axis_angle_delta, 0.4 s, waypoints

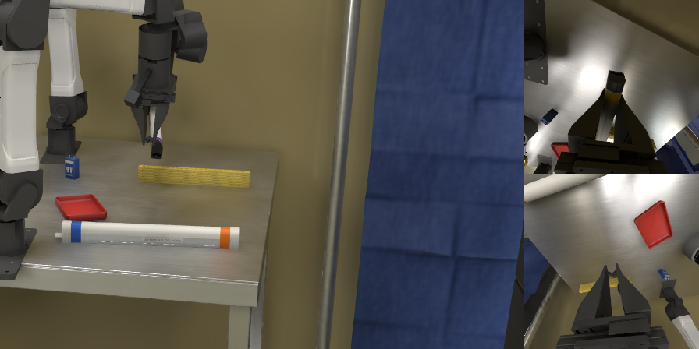R 282 -137 155, -2 21 -98, -100 7 3, 15. L 272 287 112, -9 8 -99, 99 7 -8, 21. Camera 354 -1621 549, 9 95 -29, 100 -7 6

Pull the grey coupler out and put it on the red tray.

right position: -5.8 -0.3 -1.9; rotation: 0.77 -0.18 0.62 7.4; gripper: 0.5
left position: -2.2 -8.3 -0.2; rotation: -0.12 -0.33 0.94 23.8; gripper: 1.1
